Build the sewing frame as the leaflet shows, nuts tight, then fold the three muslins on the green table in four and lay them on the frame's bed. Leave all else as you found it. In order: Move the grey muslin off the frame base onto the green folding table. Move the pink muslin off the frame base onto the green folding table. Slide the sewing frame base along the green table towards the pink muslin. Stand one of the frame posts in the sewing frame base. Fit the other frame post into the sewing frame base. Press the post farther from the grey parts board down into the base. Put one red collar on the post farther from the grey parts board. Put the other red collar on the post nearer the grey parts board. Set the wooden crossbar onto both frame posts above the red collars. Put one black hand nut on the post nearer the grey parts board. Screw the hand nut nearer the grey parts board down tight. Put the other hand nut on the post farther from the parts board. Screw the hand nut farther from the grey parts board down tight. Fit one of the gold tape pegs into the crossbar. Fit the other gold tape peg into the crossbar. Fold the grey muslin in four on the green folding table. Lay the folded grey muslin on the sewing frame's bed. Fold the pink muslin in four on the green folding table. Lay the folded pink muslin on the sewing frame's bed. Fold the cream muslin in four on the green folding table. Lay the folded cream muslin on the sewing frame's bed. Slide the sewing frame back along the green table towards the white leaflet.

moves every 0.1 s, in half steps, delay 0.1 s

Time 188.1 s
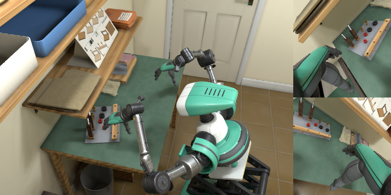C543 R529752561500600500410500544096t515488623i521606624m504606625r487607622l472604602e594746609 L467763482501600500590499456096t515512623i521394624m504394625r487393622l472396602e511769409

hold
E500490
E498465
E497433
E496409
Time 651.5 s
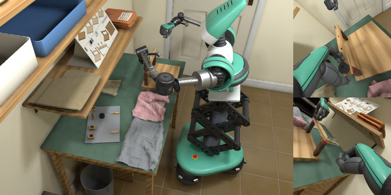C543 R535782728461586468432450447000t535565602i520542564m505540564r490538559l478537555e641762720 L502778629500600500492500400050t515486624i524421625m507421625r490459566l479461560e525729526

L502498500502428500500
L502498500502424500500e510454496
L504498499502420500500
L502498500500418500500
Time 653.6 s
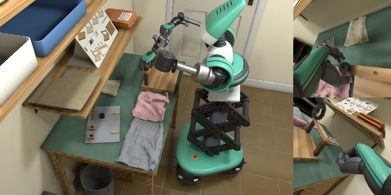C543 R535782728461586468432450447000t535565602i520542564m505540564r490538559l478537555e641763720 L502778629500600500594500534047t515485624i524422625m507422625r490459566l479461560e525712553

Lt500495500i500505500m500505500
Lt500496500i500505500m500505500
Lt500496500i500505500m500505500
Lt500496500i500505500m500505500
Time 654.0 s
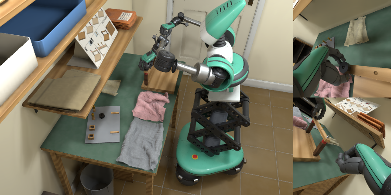C543 R535782728461586468432450447000t535565602i520542564m505540564r490538559l478537555e641763720 L502778629500600500594500534035t515479624i524429625m507429625r490459566l479461560e525712553

Lt500496500i500505500m500505500
Lt500496500i499500500m500505500
Lt500499500i499501500m500501500
Lt500494499i499503499m500502499r500500499l500500499
Lt500491498i500506499m500503498r500500497l501500497
Lt500493498i500505499
Lt500492498i500505499m500504499r500500497
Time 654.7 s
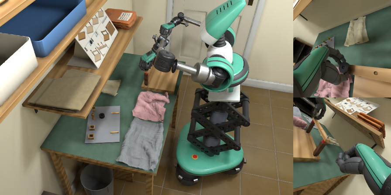C543 R535782728461586468432450447000t535565602i520542564m505540564r490538559l478537555e641763720 L502778629500600500594500534029t515476624i524431625m507433625r490459564l479461558e525712553

Li499505499r500500497l500500497
hold
Lr500500497
L500498500500502500500r500500497l500499498
L500498500500516500500
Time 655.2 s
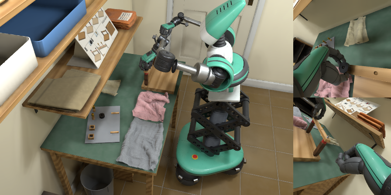C543 R535782728461586468432450447000t535565602i520542564m505540564r490538559l478537555e641763720 L502778629500600500594500534029t515476624i524431625m507433625r490460560l479461554e525712553

L502498500500532500500
L502498502500540500500r499499498l500499499
L502500502500542500500e503492465
L500500500500542500500
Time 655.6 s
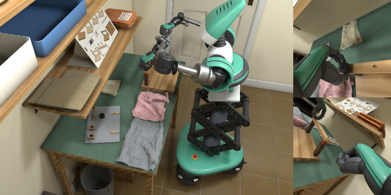C543 R535782728461586468432450447000t535565602i520542564m505540564r490538559l478537555e641763720 L502778629500600500599500513029t515476624i524431625m507433625r490459558l479460552e525712548

L500500500500540500500r500498499l500499499
L502500500500540500500
L502500500502542500500
L500500500502542500500
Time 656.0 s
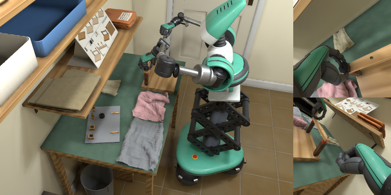C543 R535782728461586468432450447000t535565602i520542564m505540564r490538559l478537555e641762720 L502778629499600500599500483029t515476624i524431625m507433625r490457557l478459551e525712541

L500500500500540500500
L502500500500540500500
L502500500500540500500e505504469
L500500500500542500500
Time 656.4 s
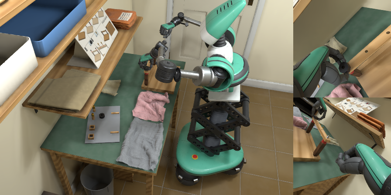C543 R535782728461586468432450447000t535565602i520542564m505540564r490538559l478537555e641762720 L502778629499600500590501455029t515477624i524431625m507433625r490457557l478458551e525714533

L500498500500542500500
L500498500500540498500
L500500500500540500500
L500500500500540500500
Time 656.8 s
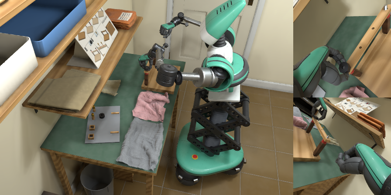C543 R535782728461586468432450447000t535565602i520542564m505540564r490538559l478537555e641762720 L502778629500600500573500431029t515477624i524431625m507433625r490457557l478458551e526716527

L502500500500542500500e503508483
L500500500500542500500
L500500500500540500500t500491498m499504498
L500500500500540500500i500505499r500500499
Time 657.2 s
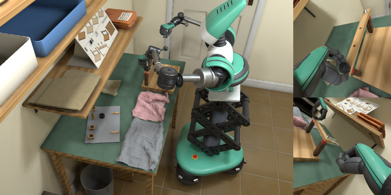C543 R535782728461586468432450447000t535565602i520542564m505540564r490538559l478537555e641762720 L502778629500600500550500413029t515477624i524431625m507433625r490457557l478458551e527718524

L500500500500542500500t500490498
L500500500500542500500
L500498500500542500500i499506499
L498498500500542500500
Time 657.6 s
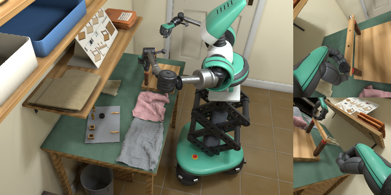C543 R535782728461586468432450447000t535565602i520542564m505540564r490538559l478537555e641762720 L502778629500600500523500403029t516476624i524431625m506433625r490457556l478458551e526722523

L498500500500542500500
L500500498500540500500m500504499
L500500498500540500500t499489498
L500500500500542500500e491512522
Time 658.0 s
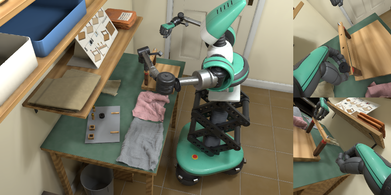C543 R535782728461586469432450447000t535565602i520542564m505540564r490538559l478537555e641762720 L502778629500600500494500400029t516476624i524432626m506433625r490457556l478458551e525727525

L500500500500542500500
L498500500498542502500
L498500500498538500500
L500500500500524500500
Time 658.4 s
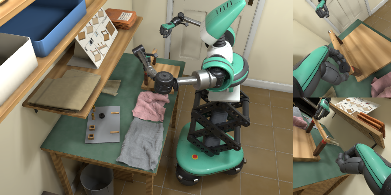C543 R535782728461586469432450447000t535565602i520542564m505540564r490538559l478537555e641763720 L502778629500600500464500407028t515476624i524432626m506433625r490457556l478458551e523730530

L500500500500510500500
hold
hold
hold
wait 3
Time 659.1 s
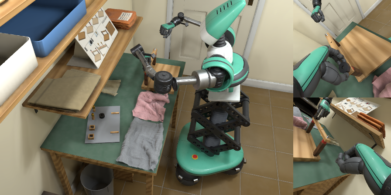C543 R535782728461586468432450447000t535565602i520542564m505540564r490538559l478537555e641763720 L502778629500600500458500409030t515477624i524431626m506433625r490457556l478458551e523731532

hold
Lt500495499i500503499m500502499
Lt500499500i500501500m500501500
Lt500501500i500499500m500499500
Lt500502500i500498500m500498500
Lt500502500i500497500m500497500
Lt500503500i500497500m500497500
Lt500508500i500492500m500491500r500501502l500501501
Lt500507500i499492500m500491500r500502506l501502505
Lm501493500r500501505l500501504
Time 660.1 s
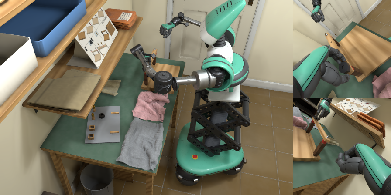C543 R535782728461586468432450447000t535565602i520542564m505540564r490538559l478537555e641763720 L502778629500600500458500409042t515483624i524424626m506426625r490458557l478459552e523731532

Lr500501503l500501503
Lr500500502l500500502
Lm500499500r500500502
Lr500500502l501500502
Lr500500502
Lr500500502l500500502
Lr500500502l500500502
